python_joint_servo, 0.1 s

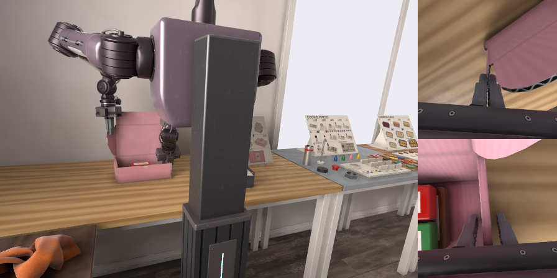R joints 71 9 -111 83 -58 -42 -21, 490 -2 827, 46 -6 -89, 2 -100 7, 29. L joints 105 34 -123 75 -73 23 -89, 551 258 1001, -11 -3 -99, -61 -79 9, 2. Torso joints 814. Base. Camera -650 269 1261, 89 -39 -23, -38 -92 6
right.servo_j([1.247, 0.158, -1.944, 1.451, -1.011, -0.740, -0.371])
right.gripper.move(0.029)
left.servo_j([1.829, 0.590, -2.140, 1.303, -1.281, 0.407, -1.550])
left.gripper.move(0.002)
torso.move(0.814)
base.move(0.000, 0.000, 0.000)

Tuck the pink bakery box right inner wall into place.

right.servo_j([1.241, 0.149, -1.958, 1.446, -1.001, -0.771, -0.363])
left.servo_j([1.824, 0.586, -2.140, 1.295, -1.279, 0.416, -1.556])
left.gripper.move(0.000)
